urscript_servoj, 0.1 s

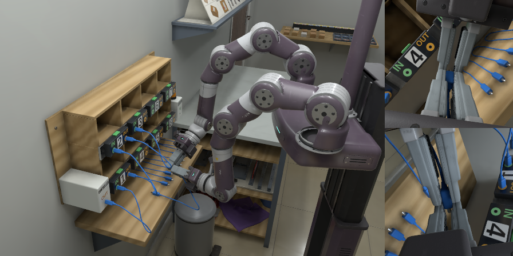R joints 2 60 50 65 -55 -52 -85, 511 -60 116, 52 63 -58, 37 44 82, 12. L joints -23 89 37 63 -10 -94 124, 488 -37 114, 84 -55 -7, -36 -45 -82, 12. Torso joints 958. Base. Camera 374 1042 902, 5 -87 -48, -100 -7 3
servoj([0.0335, 1.0526, 0.8722, 1.1316, -0.9629, -0.9071, -1.4838]) # right
rq_move(223) # right
servoj([-0.4098, 1.5450, 0.6516, 1.0926, -0.1685, -1.6443, 2.1559]) # left
rq_move(223) # left
set_torso([0.958])
set_base([0.000, 0.000, 0.0000])

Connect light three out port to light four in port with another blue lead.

servoj([0.0331, 1.0525, 0.8721, 1.1320, -0.9629, -0.9074, -1.4818]) # right
rq_move(164) # right
servoj([-0.4106, 1.5466, 0.6514, 1.0911, -0.1669, -1.6461, 2.1565]) # left
rq_move(255) # left
set_base([0.000, 0.000, -0.0001])
